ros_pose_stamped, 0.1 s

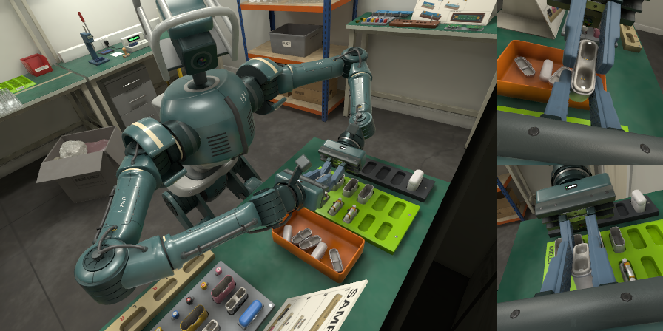R 394 26 151, 0 94 -33, 100 0 1, 20. L 394 34 116, 0 -95 -32, -100 0 -2, 21. Base. Camera 667 -430 643, -59 50 -63, 73 67 -15
right_pose: {position: {x: 0.3940, y: 0.0258, z: 0.1510}, orientation: {x: -0.574, y: -0.579, z: -0.413, w: 0.406}}
right_gripper: {position: 0.0202}
left_pose: {position: {x: 0.3939, y: 0.0345, z: 0.1164}, orientation: {x: 0.569, y: -0.578, z: 0.418, w: 0.410}}
left_gripper: {position: 0.0213}
base: {forward: 0.0000, left: 0.0000, turn_left: 0.000}

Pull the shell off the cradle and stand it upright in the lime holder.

right_pose: {position: {x: 0.3945, y: 0.0247, z: 0.1493}, orientation: {x: -0.574, y: -0.579, z: -0.413, w: 0.405}}
left_pose: {position: {x: 0.3938, y: 0.0344, z: 0.1159}, orientation: {x: 0.569, y: -0.578, z: 0.418, w: 0.410}}
left_gripper: {position: 0.0003}
base: {forward: -0.0001, left: 0.0002, turn_left: 0.000}
